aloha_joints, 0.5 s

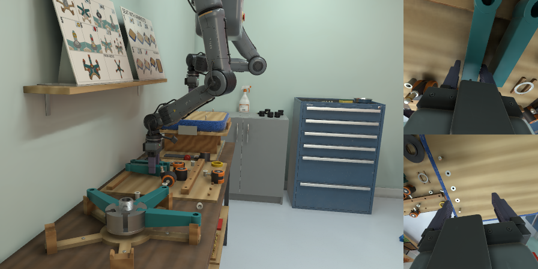R joints -43 16 -2 141 58 -102 -45, 170 -330 312, 0 0 -100, 0 -100 0, 94. L joints -17 2 -23 82 12 -65 12, 257 123 43, 0 0 -100, 0 -100 0, 47. Torso joints 661. Base. Camera -146 1479 474, 14 -97 -19, -99 -15 3
[-0.296, 0.033, -0.409, 1.424, 0.206, -1.130, 0.213, 0.50, -0.758, 0.278, -0.039, 2.461, 1.020, -1.775, -0.790, 1.00, 0.661, 0.000, 0.000, 0.000]

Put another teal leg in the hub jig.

[-0.301, 0.037, -0.412, 1.443, 0.210, -1.143, 0.212, 0.01, -0.758, 0.277, -0.039, 2.461, 1.020, -1.775, -0.790, 1.00, 0.661, 0.000, 0.000, 0.000]
